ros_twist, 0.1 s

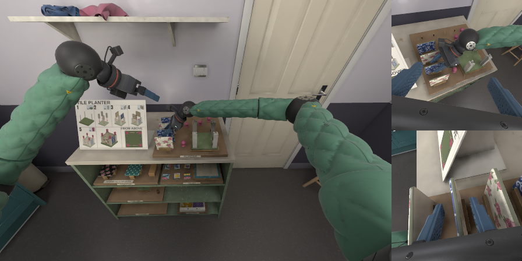R 828 34 111, 12 69 -72, 99 -17 0, 44. L 676 77 411, 53 -53 -66, -69 -72 2, 110. Base. Camera 150 -16 623, 78 -15 -61, -19 -98 0

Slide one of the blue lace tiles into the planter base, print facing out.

right_twist: {linear: {x: -0.003, y: -0.003, z: 0.007}, angular: {x: 0.00, y: 0.00, z: 0.00}}
right_gripper: {position: 0.004}
left_twist: {linear: {x: 0.000, y: 0.000, z: 0.000}, angular: {x: 0.00, y: 0.00, z: 0.00}}
left_gripper: {position: 0.110}
cmd_vel: {linear: {x: 0.000, y: 0.000}, angular: {z: 0.00}}
